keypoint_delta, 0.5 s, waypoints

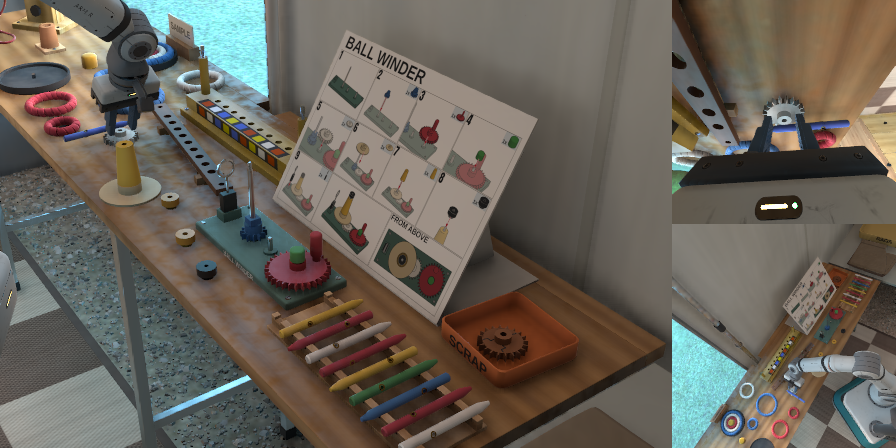R -402 711 1553, -27 90 35, -81 -1 -58, 33. Base. Camera 745, 0 51 86, 100 0 0

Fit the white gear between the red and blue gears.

R497508503488500492514501510 B500500500
